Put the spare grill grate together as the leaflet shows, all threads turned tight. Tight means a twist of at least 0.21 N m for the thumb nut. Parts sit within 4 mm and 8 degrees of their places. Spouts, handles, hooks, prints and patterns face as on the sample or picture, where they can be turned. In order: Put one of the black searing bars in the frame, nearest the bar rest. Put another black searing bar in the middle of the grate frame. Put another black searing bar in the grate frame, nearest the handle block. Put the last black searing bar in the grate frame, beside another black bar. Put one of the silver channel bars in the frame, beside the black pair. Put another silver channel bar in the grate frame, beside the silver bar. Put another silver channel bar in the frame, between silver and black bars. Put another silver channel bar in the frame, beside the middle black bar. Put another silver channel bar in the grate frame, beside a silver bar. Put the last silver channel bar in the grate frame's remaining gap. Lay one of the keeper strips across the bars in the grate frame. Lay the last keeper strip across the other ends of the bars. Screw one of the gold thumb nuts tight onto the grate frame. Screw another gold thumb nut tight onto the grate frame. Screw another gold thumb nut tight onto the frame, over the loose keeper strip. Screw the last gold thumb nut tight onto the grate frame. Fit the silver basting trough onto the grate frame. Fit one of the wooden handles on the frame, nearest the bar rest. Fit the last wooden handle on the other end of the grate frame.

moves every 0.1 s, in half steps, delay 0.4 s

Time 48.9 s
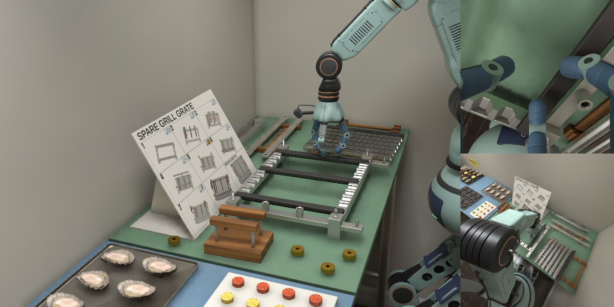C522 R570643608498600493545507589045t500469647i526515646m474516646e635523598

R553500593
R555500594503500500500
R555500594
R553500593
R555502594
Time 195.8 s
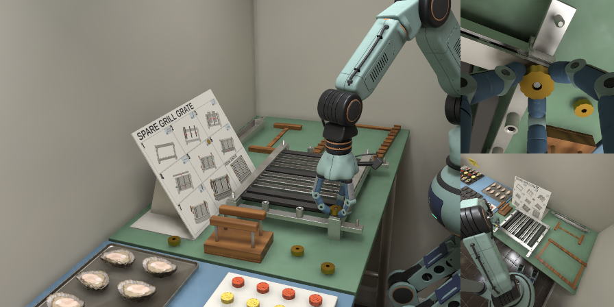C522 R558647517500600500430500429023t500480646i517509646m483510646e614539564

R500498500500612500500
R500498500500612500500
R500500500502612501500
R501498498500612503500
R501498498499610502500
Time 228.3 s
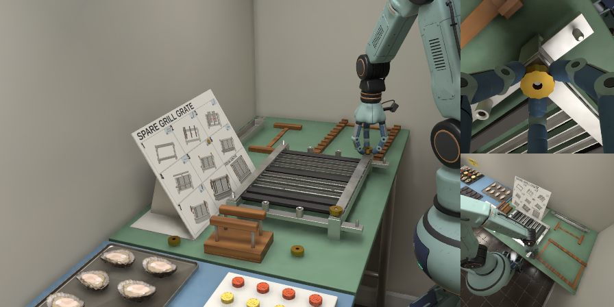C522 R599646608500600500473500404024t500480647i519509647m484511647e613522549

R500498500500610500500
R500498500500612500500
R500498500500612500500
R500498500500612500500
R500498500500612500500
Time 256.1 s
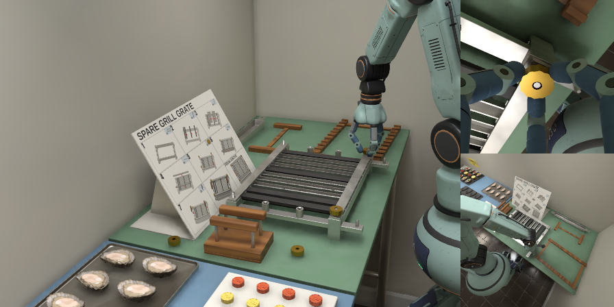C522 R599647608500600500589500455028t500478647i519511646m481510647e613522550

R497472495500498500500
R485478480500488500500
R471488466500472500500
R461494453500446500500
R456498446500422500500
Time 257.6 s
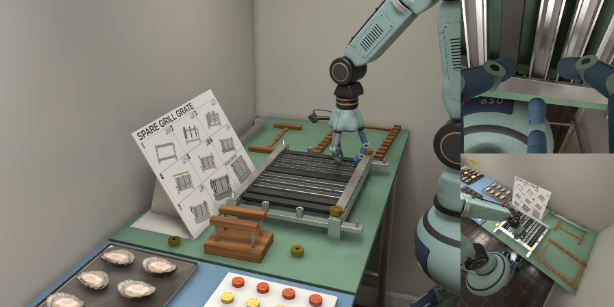C522 R572640573501600501556499583042t500471647i525514646m475514647e620519532

R448500419497408500500
R449502414497406500500
R452502414497408500500
R453500412497408500500
R453500412497406500500
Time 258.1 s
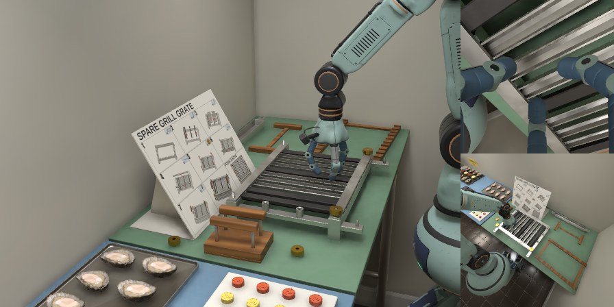C522 R557640551501600501473499596042t500471647i525514646m475514647e618519533

R454502414497410500500
R456502412497408500500
R459500415497410500500
R461502419497410500500
R466504425497410500500
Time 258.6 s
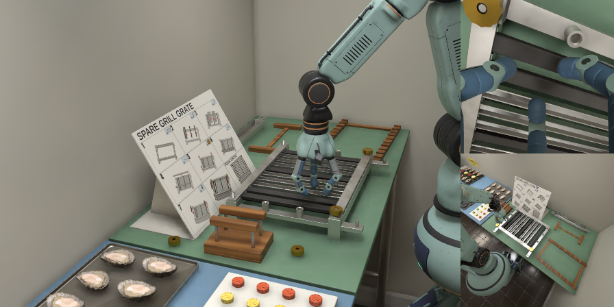C522 R545640527501600501408500540042t500471647i525514646m475514647e610521532

R473510442497422500500
R479520457499440502500
R482538465499466502500
R484550472
R491548482
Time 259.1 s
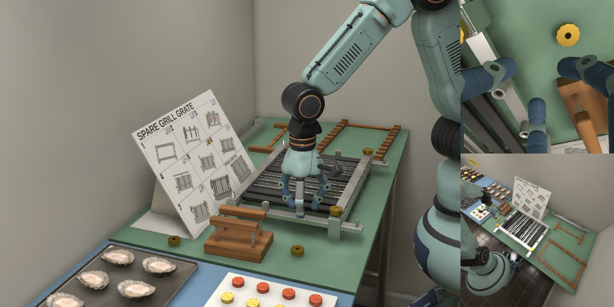C522 R535641506501600500408501460042t500471647i525514646m475514647e599525527

R498534493
R501518498
hold
hold
hold
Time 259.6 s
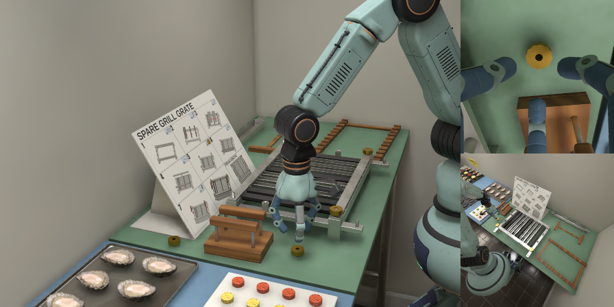C522 R532652500500600500415500447042t500471647i525514646m475514647e590529522

R502514501
R501528498
R501534496
R503532497
R501528498
R500524500
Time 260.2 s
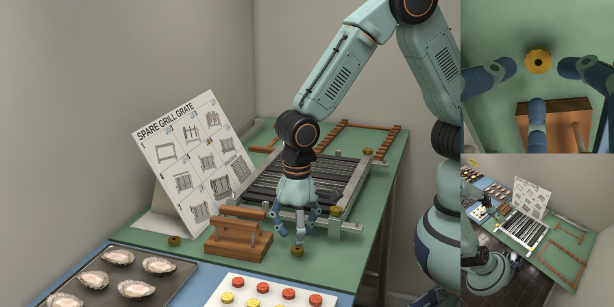C522 R532655500500600500415500447042t500471647i525514646m475514647e588531522

R500514500
hold
hold
Rt500505500i496498500m505498500
hold
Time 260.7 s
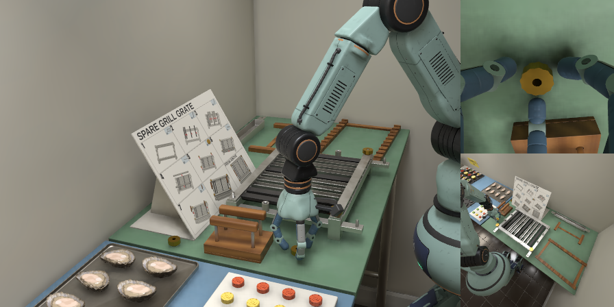C522 R532662499500600500415500447042t500471647i525514646m475514647e584533520

Rt500505500i496498500m505497500
Rt500505500i496498500m505497500
Rt500505500i496498500m505497500
Rt500505500i496498500m505497500
Rt500500499i496497500m500499500
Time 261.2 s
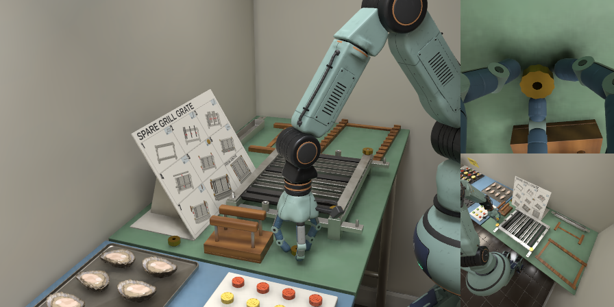C522 R532663499500600500415500447033t500476647i521513646m479513647e584533520

Rt500503498i497498498m505497497
R499502502t500507497i493495496m509495495
hold
R500500500
R500498500
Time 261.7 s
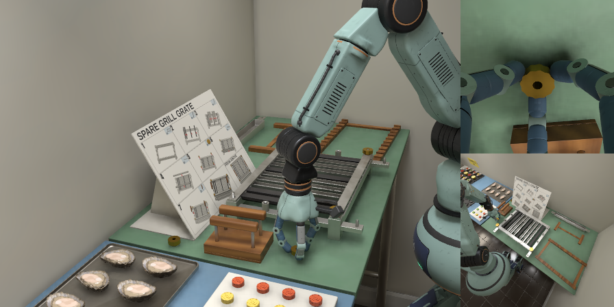C522 R532662499500600500415500447027t500478646i518511647m481510647e584533520

R500490500i493496497
R500478500
R500468500
R500458500
R500440500t500507497i492496496m509495496
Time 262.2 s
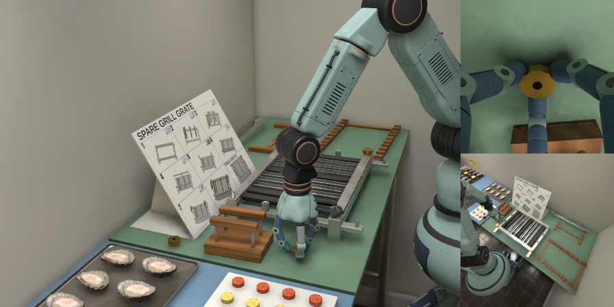C522 R532662499500600500415500447025t500480646i518510646m483510646e584533520

R496424502500498500500t500508497i491495496m510494496
R487418515500492500500t500509496i490494495m511493495
R477426531501482498500
R468450539501454498500
R467478540498426499500t500508497
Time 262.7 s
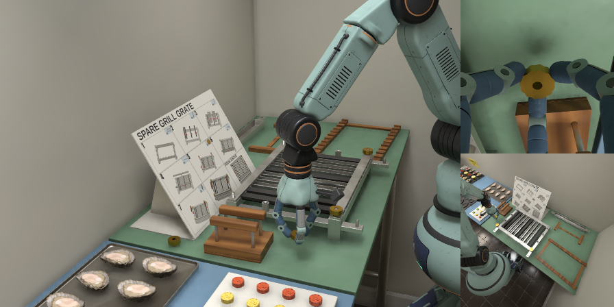C522 R532648500499600500415500447025t500480646i518511646m483510646e593528523

R458492551498410499500
R453498560500408500500
R450502565500406500500
R448502566500406500500
R447500568500406503500
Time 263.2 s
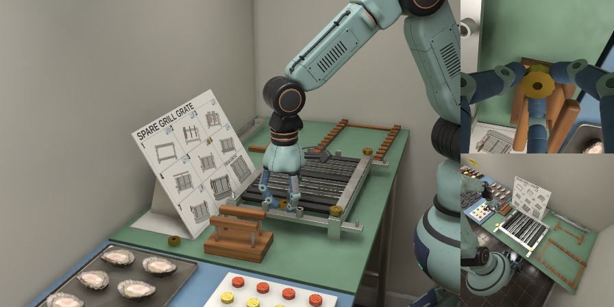C522 R524636510501600500451500413024t500480646i518511646m483510647e594527527

R450500565500410503500
R450500565500408500500
R451500563500408500500
R460502552500410503500
R470504540500414503500
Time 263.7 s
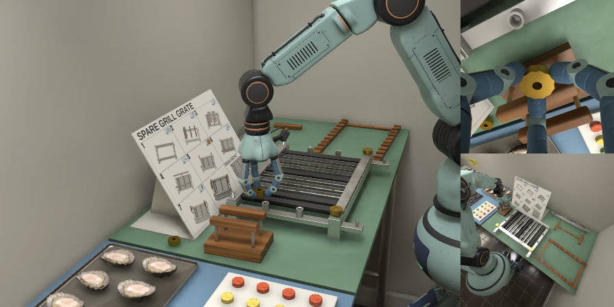C522 R510636528500600500535499407024t500480646i518511646m483510647e585532531

R472508537502436501500
R472514537500460500500
R478520526500482500500
R489522514
R496514505
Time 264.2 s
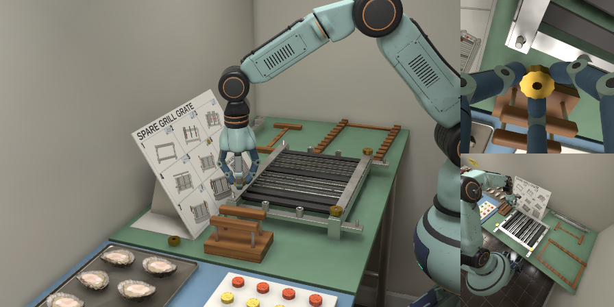C522 R499637542500600500591500458024t500480646i518511646m483510647e577538536

hold
hold
hold
R501500498
R501502496
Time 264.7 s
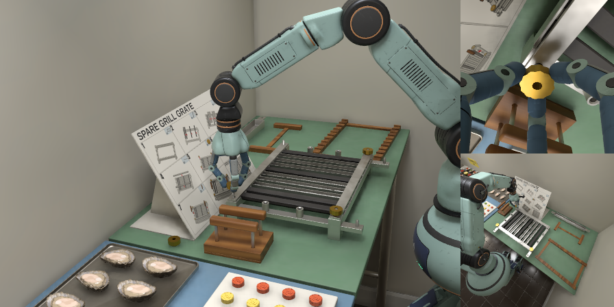C522 R496641546500600500594500466024t500480646i518511646m483510647e573541537

R501504493
R501508496
R500510500
R500510500
R500510500i491493496m512494495
R500510500
R500510500
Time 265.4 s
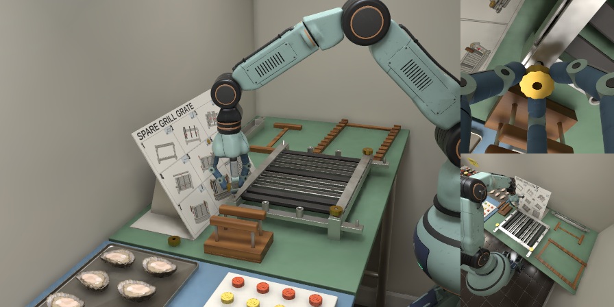C522 R496643544500600500594500466024t500480646i518511646m483510647e573542537

R500510500
R500508500
hold
hold
R500504500500546500500t500513494i485492492m515491492
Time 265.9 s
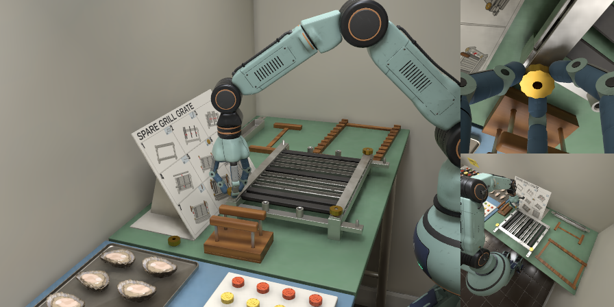C522 R496646545500600500594500466024t500480646i519510646m483510647e572542537

R500506500500592500500t500514494i483491491m516490491
R500506500500610500500m516489491
R500504500500610500500
R500504500501612498500
R500504500501614498500
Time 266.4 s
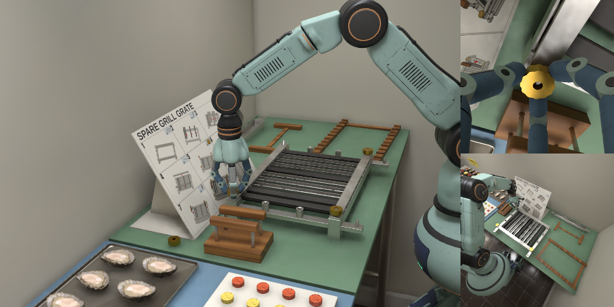C522 R496646545500600500577500437024t500480646i518510646m484510646e572542537

R501504498500612500500
R501504498500612500500
R501504498500612500500
R501504498500612500500
R501504498500614500500
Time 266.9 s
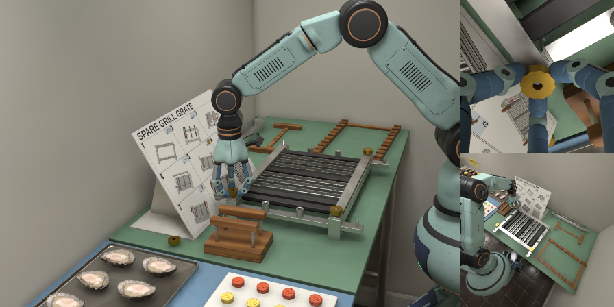C522 R496646545500600500485500401024t500480646i518510646m484510646e572542537

R501504498498612499500
R501504498498610499500
R501504498500614500500
R500504497500612500500
R500504497500610500500
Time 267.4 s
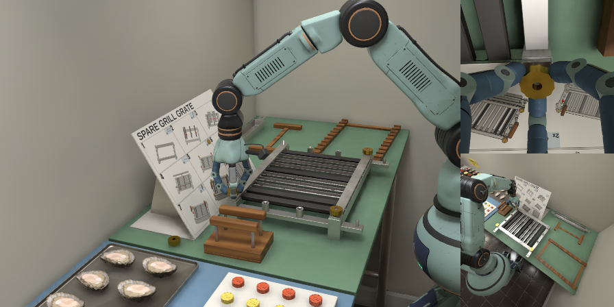C522 R496646545500600500407500462024t500480646i518510646m483510646e572542537

R500504497500612500500
R500504497500614500500
R498504499500614500500
R498504499500612500500
R498504499500610500500
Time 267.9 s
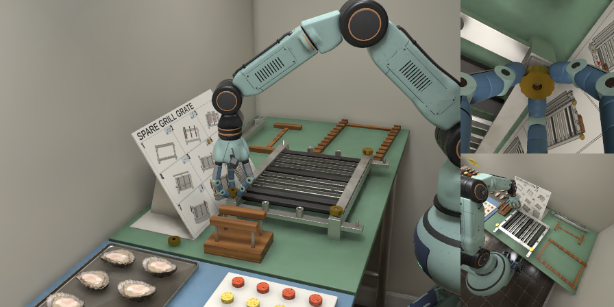C522 R496646545500600500420500560024t500480646i517510646m483510646e572542537

R498504499500612500500
R498504499500612500500i484491492m517488490
R498504499500612500500
R500504500500612500500
R500504500500612500500
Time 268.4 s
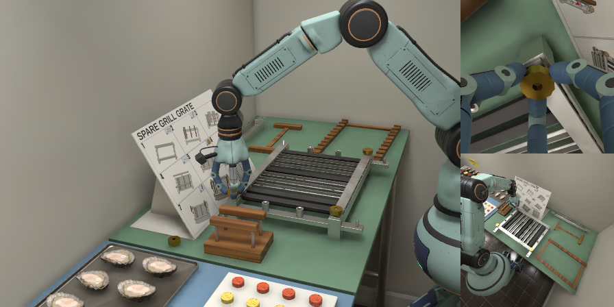C522 R496646545500600500512500599023t500480646i517510646m483510646e572542537

R498504499501612498500
R498504499501602498500
R500504500500568500500
hold
hold
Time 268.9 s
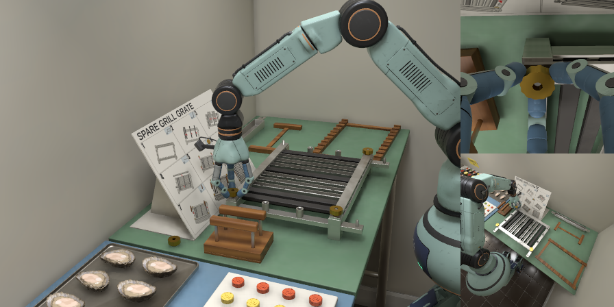C522 R496646545500600500592500540023t500481646i517510646m483510646e572543537

hold
R500500500
hold
hold
hold
R500500500
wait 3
R500502500t500510496i489493495m512493494
R500506500500492500500t500503499i497498499m504498499
R500506500500454500500t500499500i501501500m499501500
